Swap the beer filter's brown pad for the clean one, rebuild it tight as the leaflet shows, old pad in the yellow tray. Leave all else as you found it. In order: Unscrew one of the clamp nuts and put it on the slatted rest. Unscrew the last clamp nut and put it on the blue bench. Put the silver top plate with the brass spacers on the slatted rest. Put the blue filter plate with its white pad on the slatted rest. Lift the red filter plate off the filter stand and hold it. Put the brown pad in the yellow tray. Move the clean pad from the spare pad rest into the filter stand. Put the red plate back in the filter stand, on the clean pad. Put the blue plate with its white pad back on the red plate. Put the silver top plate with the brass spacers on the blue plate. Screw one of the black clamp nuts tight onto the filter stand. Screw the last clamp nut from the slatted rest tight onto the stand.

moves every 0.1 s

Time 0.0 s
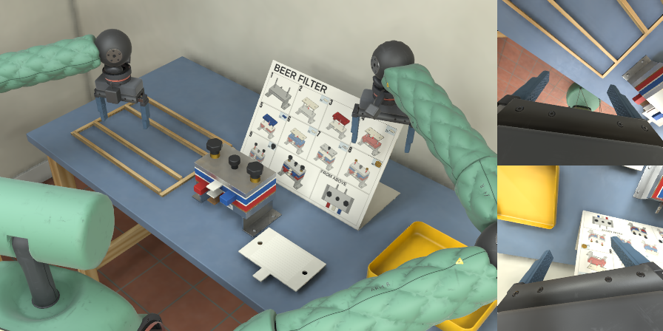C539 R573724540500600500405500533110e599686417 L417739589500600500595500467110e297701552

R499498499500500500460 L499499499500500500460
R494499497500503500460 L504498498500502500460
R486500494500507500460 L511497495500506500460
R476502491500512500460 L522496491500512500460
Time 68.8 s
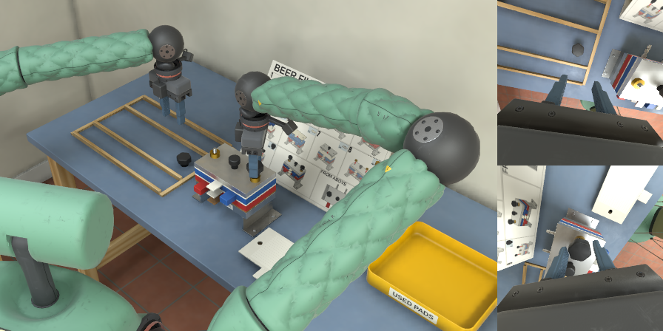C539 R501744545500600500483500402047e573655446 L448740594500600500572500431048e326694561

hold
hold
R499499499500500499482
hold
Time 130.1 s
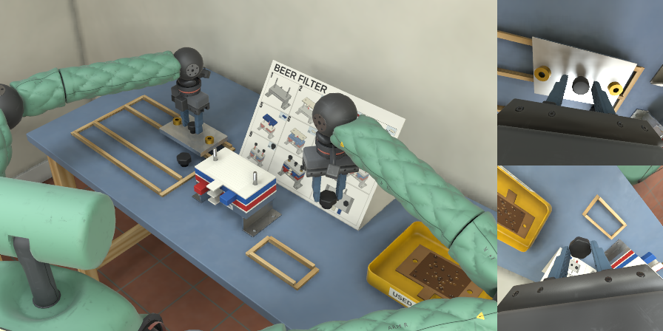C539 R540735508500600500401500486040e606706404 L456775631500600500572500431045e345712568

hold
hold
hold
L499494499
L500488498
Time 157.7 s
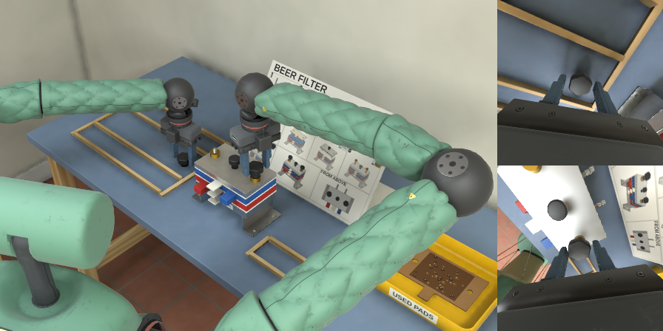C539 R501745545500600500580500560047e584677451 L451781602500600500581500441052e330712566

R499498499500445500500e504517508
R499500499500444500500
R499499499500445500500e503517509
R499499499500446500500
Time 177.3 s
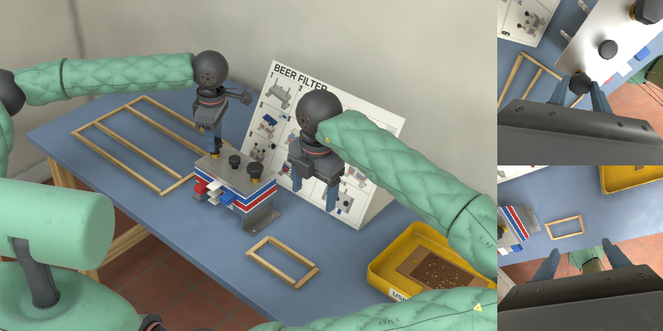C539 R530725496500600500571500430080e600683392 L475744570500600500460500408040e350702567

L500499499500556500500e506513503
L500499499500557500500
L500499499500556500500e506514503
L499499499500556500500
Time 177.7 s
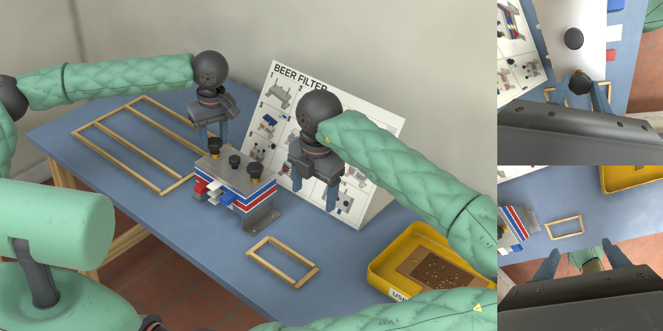C539 R530725496500600500571500430080e600683392 L475744570500600500406500466040e350706568

L499499499500557500500e506513503
L499499499500557500500
L499499498500557500500e505510502
L499499498500555500500
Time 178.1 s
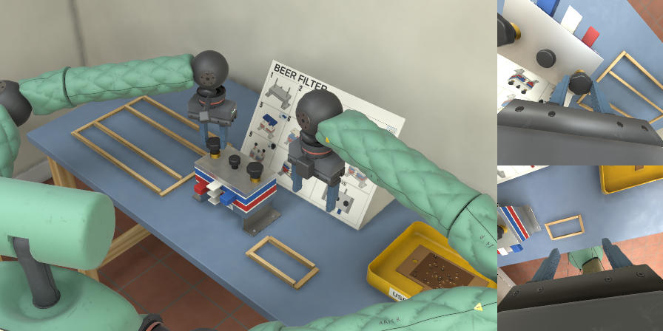C539 R530725496500600500571500430080e600683392 L475744570500600500411500546040e351710569

L499499499500556500500
L499499499500552500500e506511502
L499498499500533500500
hold
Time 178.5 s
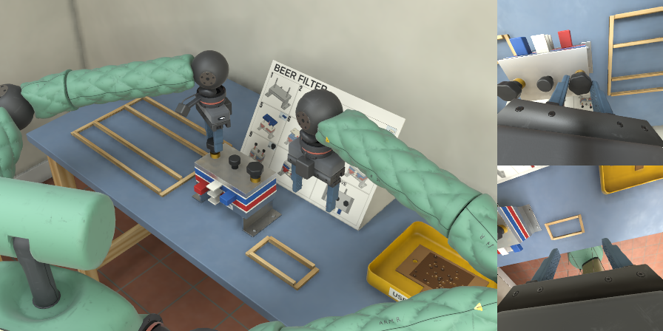C539 R530725496500600500571500430080e600682392 L475744570500600500461500592040e351713569

L498498499500502500500
hold
L498499499500500500510
L498499499500500500507
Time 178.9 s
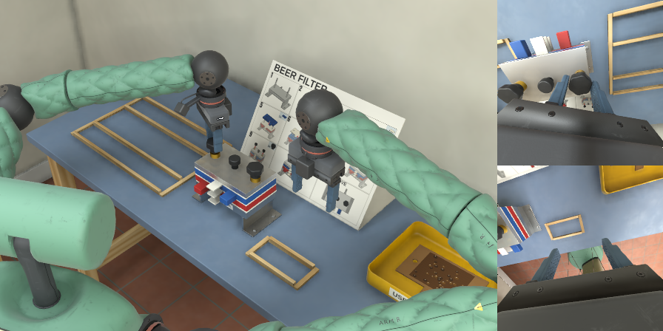C539 R530725496500600500571500430080e600682392 L475744570500600500463500593049e351713569

hold
hold
L499498500500496500500
L499498499500478500500
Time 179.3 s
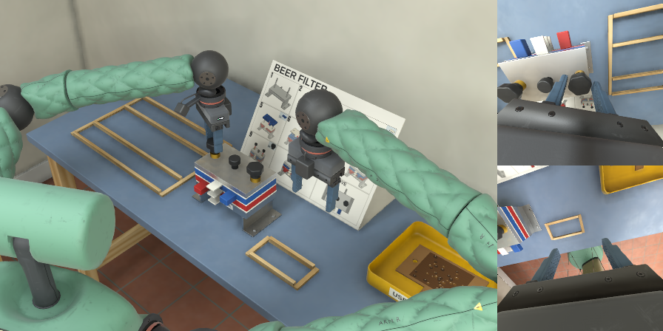C539 R530725496500600500571500430080e600682392 L475744570500600500457500590047e351713569

L499498499500457500500e504497500
L499499499500447500500
L499498499500445500500e503493499
L499499499500445500500
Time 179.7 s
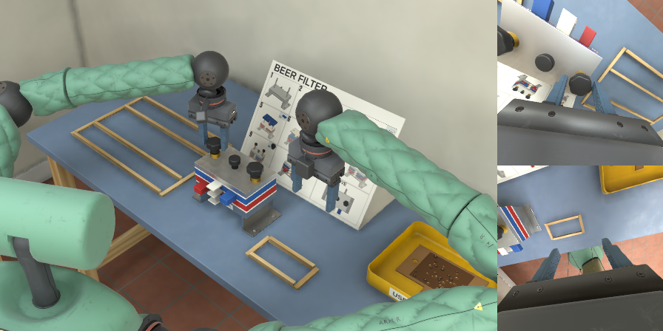C539 R530725496500600500571500430080e600682392 L475744570500600500407500537047e351711569

L499498500500445500500e503493499
L498499500500444500500
L498498500500446500500e502490498
L498498499500445500500
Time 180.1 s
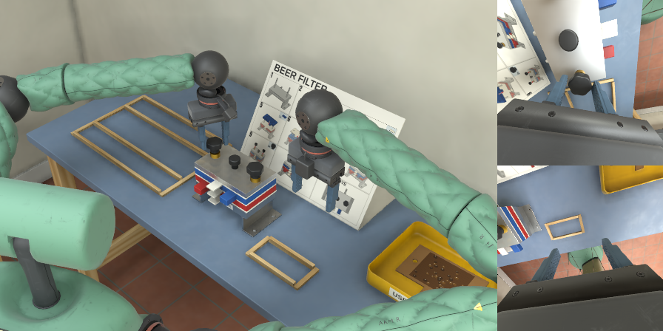C539 R530725496500600500571500430080e600683392 L475744570500600500409500458047e350706568

L499498499500444500500
L499498499500445500500e503493499
L499499500500446500500
L499498499500446500500e502490498
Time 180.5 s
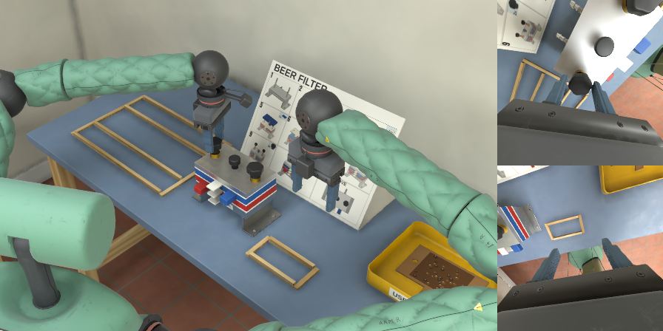C539 R530725496500600500571500430080e600682392 L475744570500600500458500409047e350702567

L499499499500445500500
L498498499500444500500
L498499499500446500500e503491498
L499498500500445500500
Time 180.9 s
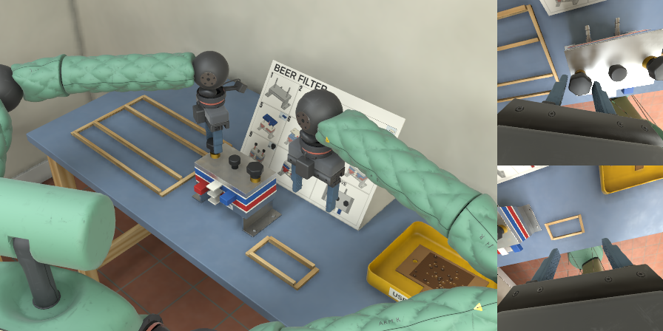C539 R530725496500600500571500430080e600683392 L475744570500600500546500411047e349697566

L499497499500445500500e504488497
L499499499500445500500
L499498499500444500500e504489497
L499499499500445500500
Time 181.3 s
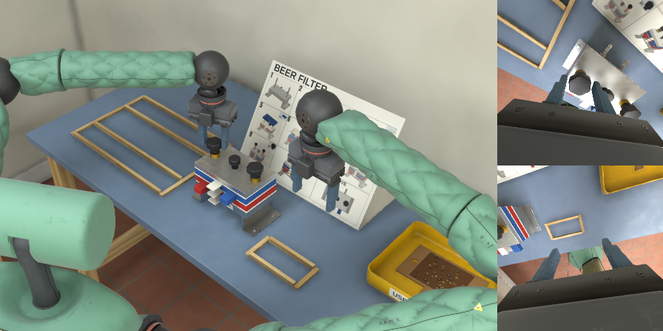C539 R530725496500600500571500430080e600683392 L475744570499600499596500472047e349691564

L499498500501445500500e504487496
L498499499500445500500
L498498499500445499500e504487496
L499498499500446499500
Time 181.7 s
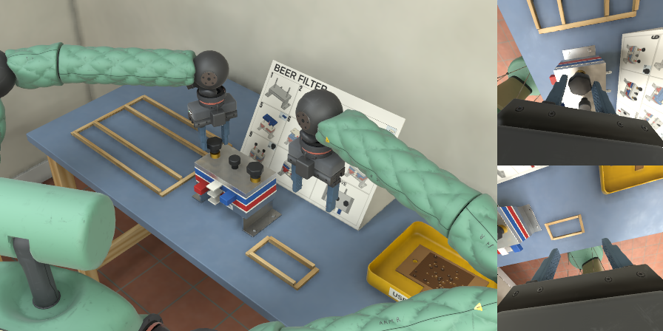C539 R530725496500600500571500430080e600682392 L475744570500600500587500549047e349685562

L499498499500449500500
L499499500500467500500e506493497
L499499500500488500500
hold
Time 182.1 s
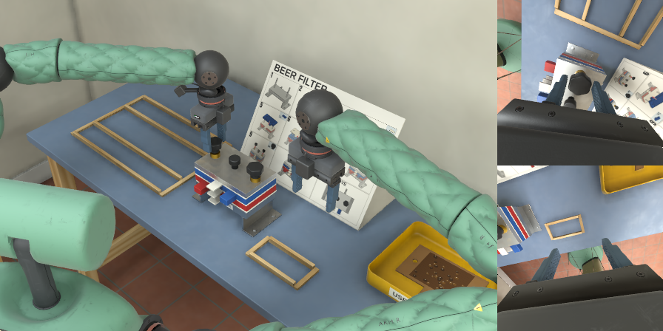C539 R530725496500600500571500430080e600683392 L475744570500600499561500579047e349680560

hold
L498499499501501500482
hold
hold
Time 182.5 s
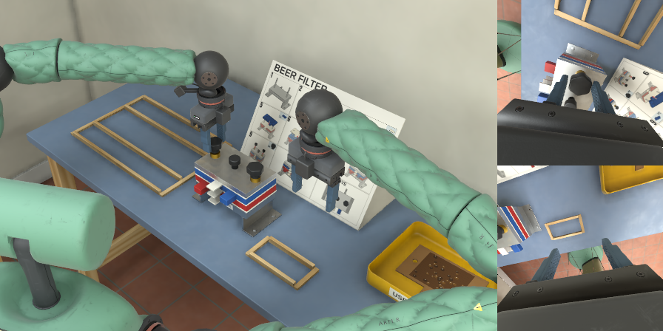C539 R530725496500600500571500430080e599683392 L475744570500600500562500579045e349680560

hold
hold
hold
L499498499500504500500
L499498499500522500500
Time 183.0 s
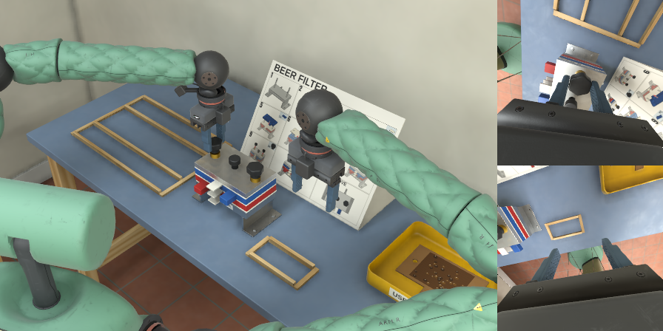C539 R530725496500600500571500430080e600683392 L475744570500600500566500575040e349680560

L499498499500542500500
L499498499499553500500e504520508
L499498499499554500500
L499498499500555500500e505519507
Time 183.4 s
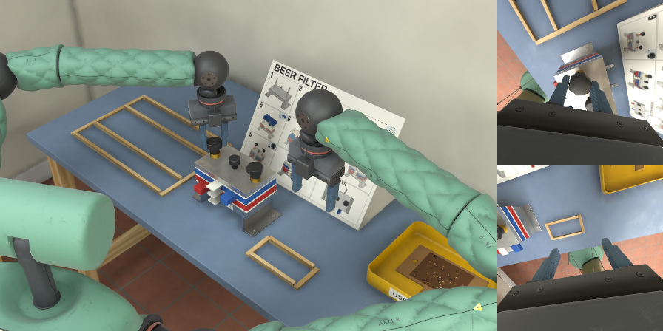C539 R530725496500600500571500430080e600683392 L475744570500600500600500509040e349687562

L499499499500555500500
L499499499499555500500e505517506
L499499499500555500500
L499499499500555500500
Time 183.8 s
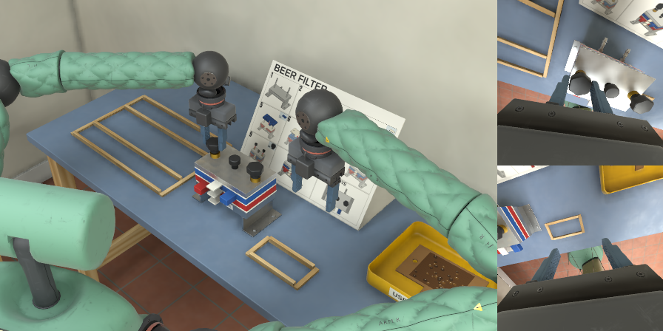C539 R530725496500600500571500430080e600683392 L475744570500600500575500434040e349693564

L499499499500555500500e506516505
L499499499500554500500
L499499499500555500500
L499499499500555500500e505515504
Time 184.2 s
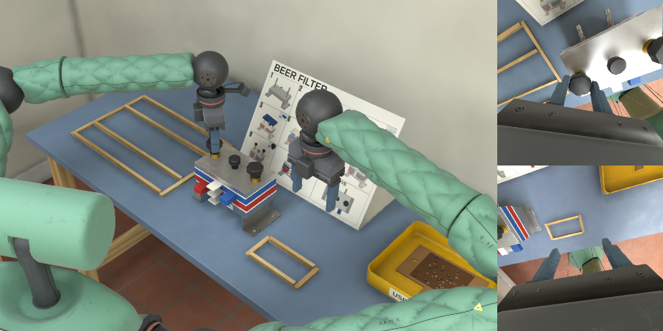C539 R530725496500600500571500430080e600683392 L475744570500600500505500400040e349699566

L499499499500555500500
L499499499500554500500
L499499499500554500500e506515504
L499499499500555500500
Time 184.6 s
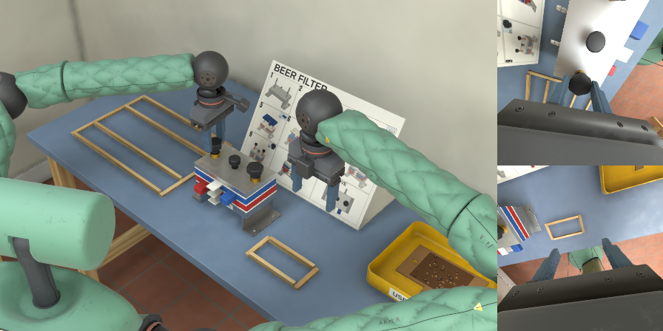C539 R530725496500600500571500430080e600683392 L475744570500600500439500420040e350704567

L499499499500555500500e506513503
L499499499500554500500
L499499499500555500500e505511502
L499499499500555500500
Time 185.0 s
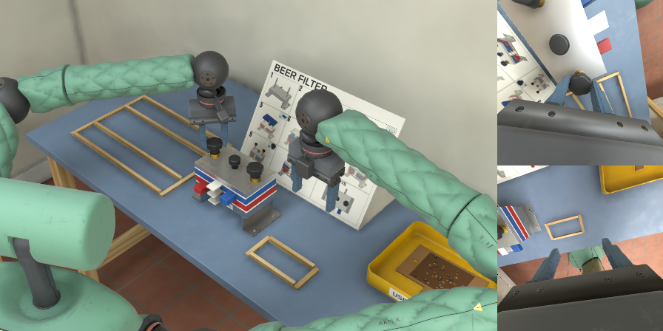C539 R530725496500600500571500430080e600683392 L475744570500600500400500500040e350708568

L499499499500555500500
L499499499500554500500e504511502
L499499499500554500500
L499499499500555500500
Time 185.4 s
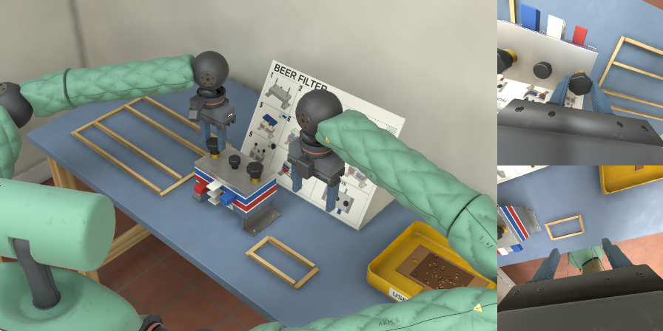C539 R530725496500600500571500430080e599683392 L475744570500600500430500571040e351711569

L499499499500551500500e505510502
L499499499500533500500
hold
L499499499500502500500
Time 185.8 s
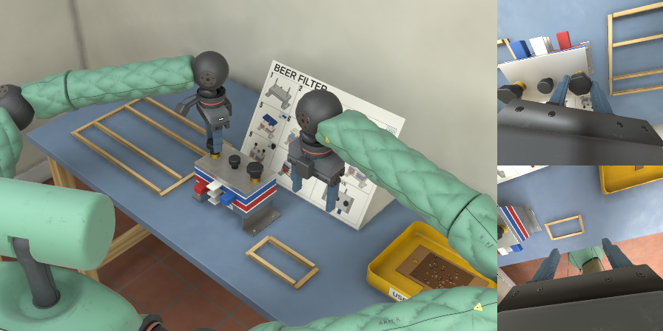C539 R530725496500600500571500430080e600683392 L475745570500600500462500593040e351713569

hold
hold
L499499499500500500510
L499499499500500500507
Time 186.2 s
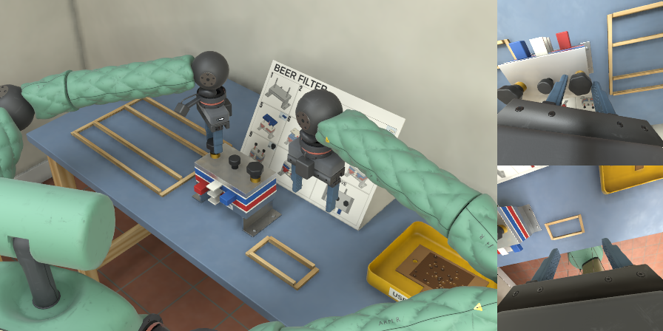C539 R530725496500600500571500430080e600683392 L475745570500600500463500593046e351713569

hold
hold
L499498500500496499500
L499498500500477499500
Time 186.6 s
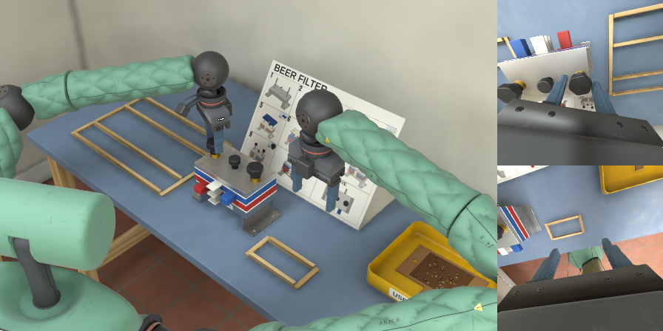C539 R530725496500600500571500430080e600683392 L475745570500600500461500592047e351714569

L498498499500458500500e504498500
L498498499500447500500e503492499
L499498499500446500500
L499498499500446500500
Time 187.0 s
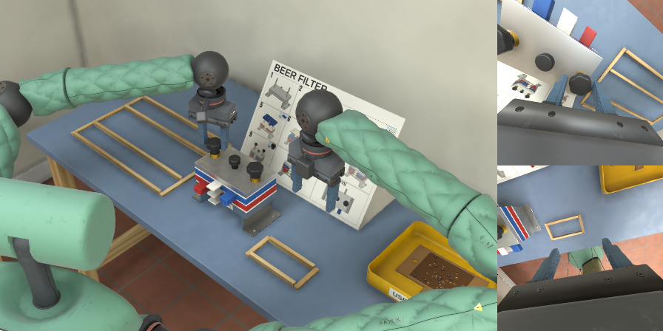C539 R530725496500600500571500430080e600683392 L475744570500600500410500545047e351711569

L499499500500446500500e502493499
L498499500500445500500
L498498499500446500500
L499498499500446500500e503493499
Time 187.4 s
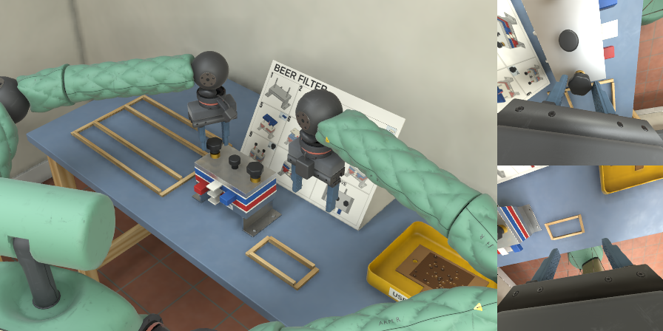C539 R530725496500600500571500430080e600683392 L475745570500600500409500458047e350707568

L499498500500445500500
L499498500500445500500e502490498
L498499499500444500500
L498498499500445500500
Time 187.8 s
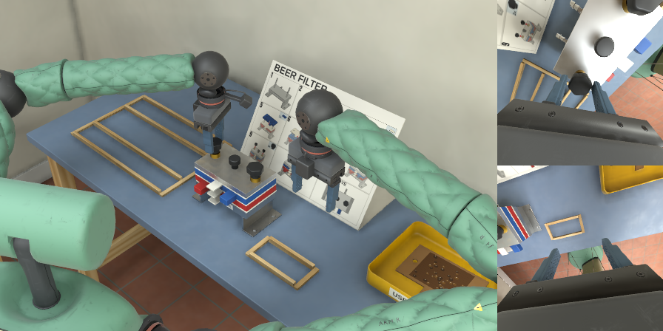C539 R530725496500600500571500430080e600683392 L475745570500600500468500405047e350702567

L499498499500445500500e505493499
L499498500500446500500
L499498499500445500500e503488497
L498500499500445500500
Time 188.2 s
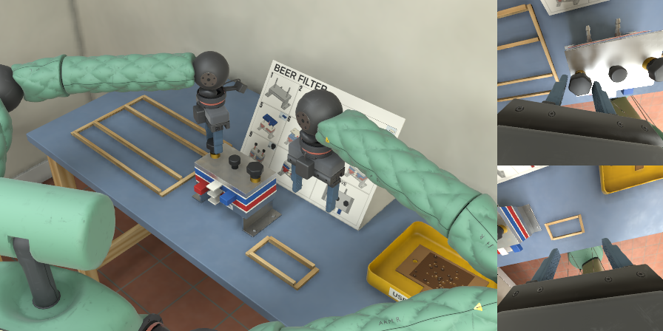C539 R530725496500600500571500430080e600683392 L475745570500600500537500407047e349697566

L499498499500446500500
L499498499500446500500e504491498
L499498500500446500500
L499498499500446500500e504488497
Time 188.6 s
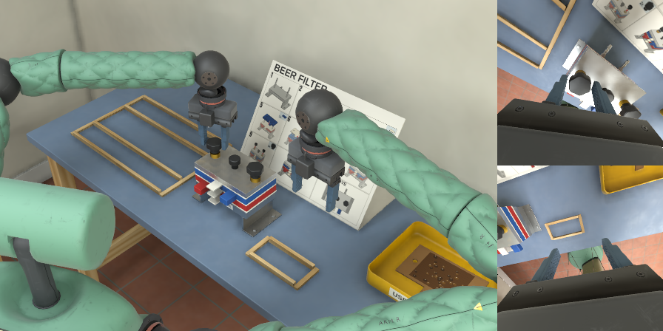C539 R530725496500600500571500430080e600682392 L475745570499600499596501472047e349692564

L499499499500446500500
L499498499501446499500e504488496
L498499499501445500500
L498498499500445500500e505486495
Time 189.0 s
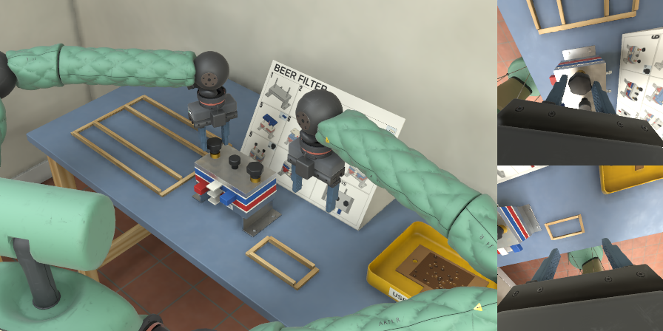C539 R530725496500600500571500430080e600683392 L475744570499600500587501549047e349685562

L499498500500449499500
L499498500500467499500
L499499499500488500500
hold
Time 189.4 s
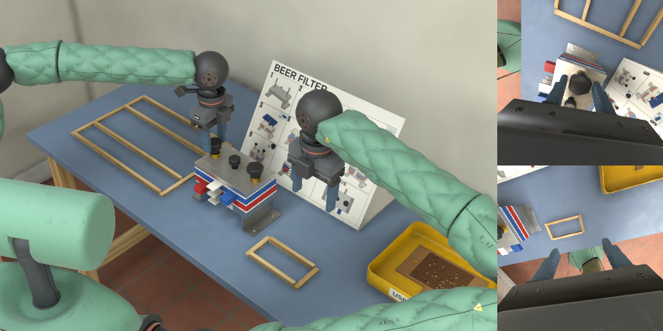C539 R530725496500600500571500430080e600683392 L475744570500600500561500579047e349681560

hold
L498498499500500500482
hold
hold
hold
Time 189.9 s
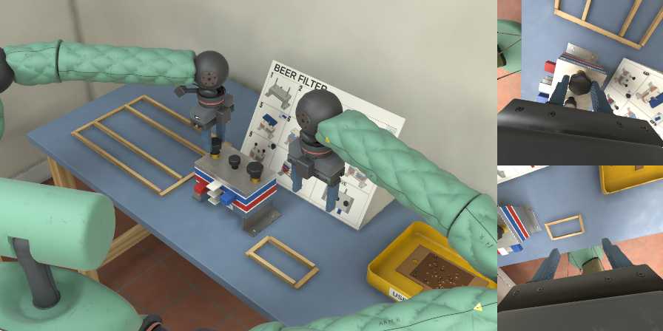C539 R530725496500600500571500430080e600683392 L475744570500600500561500579040e349681560

L499499499
hold
L499499499500504500500
L499499499500523500500e504509504
L499499499500543499500
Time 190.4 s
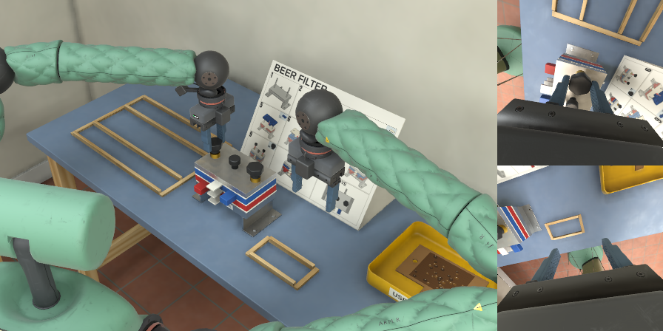C539 R530725496500600500571500430080e600683392 L475744570500600500571500570040e349682561

L499499499500552500500e504520508
L499499499500555500500
L499499499500554499500e504517506
L499499499500556500500
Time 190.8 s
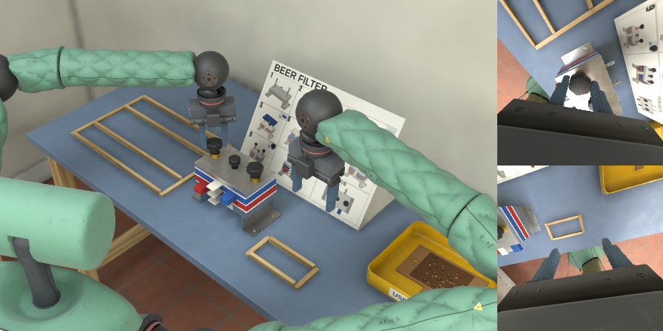C539 R530725496500600500571500430080e600683392 L475744570500600500600500499040e349689563

L499499499500555500500
L499499499499555500500e505519506
L499499499499555500500
L499499499500555500500e505517505
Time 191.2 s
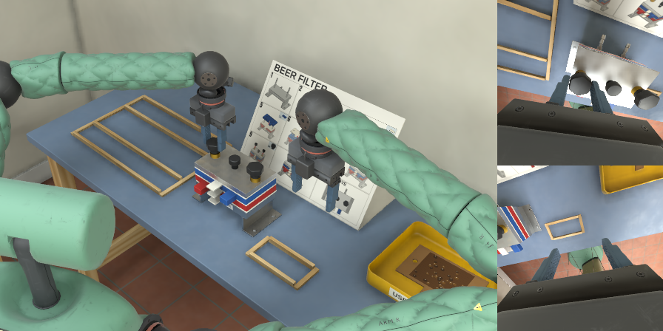C539 R530725496500600500571500430080e600683392 L475744570500600500576501435040e349695565

L499499499500555500500
L499499499499556500500e506517505
L499499499500555500500
L499499499500555500500e505515504
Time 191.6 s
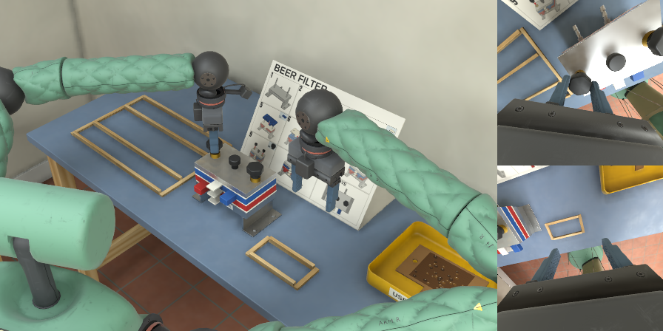C539 R530725496500600500571500430080e600682392 L475745570500600501495501400040e349701567

L499499499500555500500e506512503
L499499499500555500500
L499499499500556500500
L499499499500555500500e506513503
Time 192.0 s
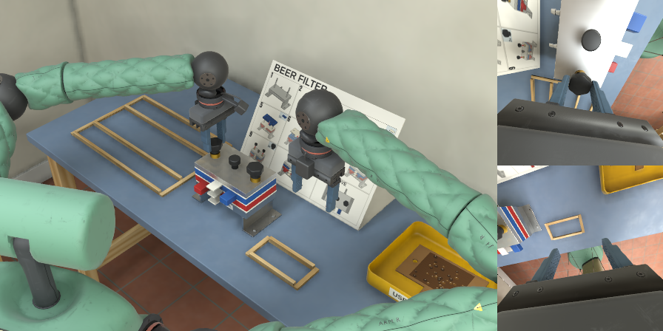C539 R530725496500600500571500430080e600683392 L475745570500600500431500427040e350706568

L499499499500554500500
L499499499500554500500e507513503
L499499499500554500500
L499499499500555500500e506511502
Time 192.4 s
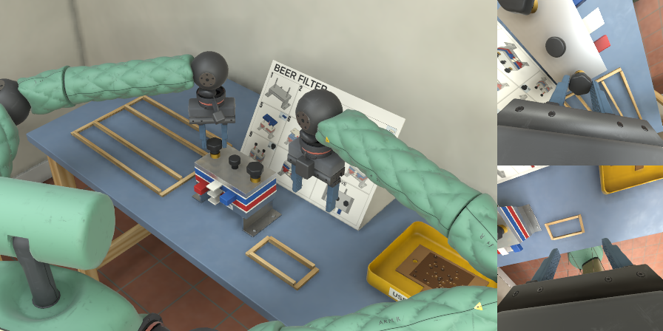C539 R530725496500600500571500430080e600682392 L475745570500600500400500509040e350710568

L499499499500555500500
L499499499500554500500e507511502
L499499499500554500500
L499499499500551500500e507510502
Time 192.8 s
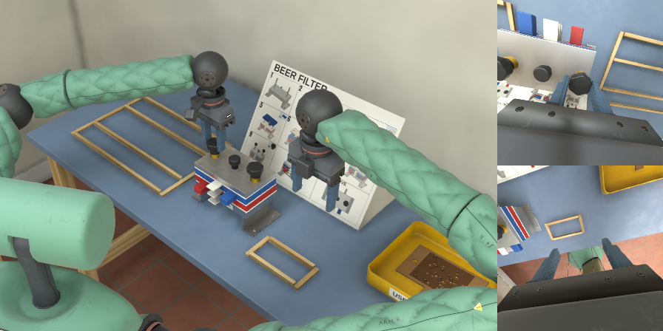C539 R530725496500600500571500430080e600682392 L475745570500600500437501578040e351713569

L499499499500533500500
hold
L499499499500502500500
hold
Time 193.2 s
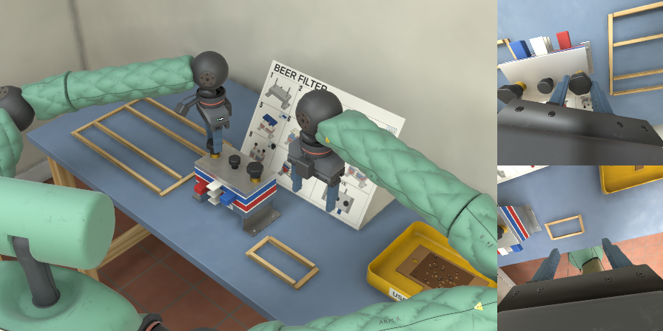C539 R530725496500600500571500430080e600682392 L475745570500600500462501593040e351714569

L499499499500500500510
L499499499500500500507
hold
hold
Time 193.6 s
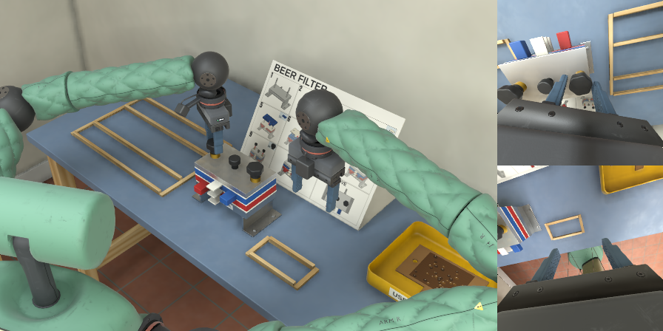C539 R530725496500600500571500430080e600682392 L475745570500600499463501593047e351714569

L498498500501496500500
L498498500501478500500
L499499499500458500500e502494499
L499499499500448500500
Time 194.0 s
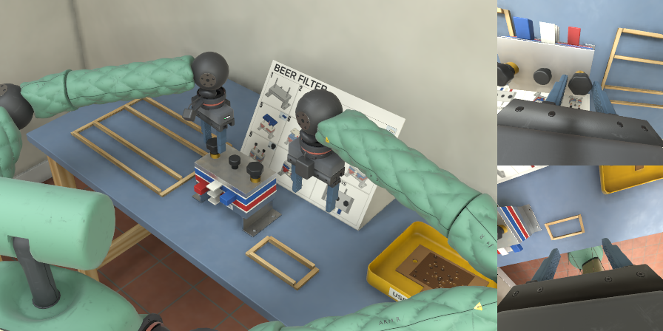C539 R530725496500600500571500430080e600682392 L475745570500600500428500570047e351713569

L499498499500446500500
L499498499500445500500e501494499
L498499500500446500500
L498498500500446500500
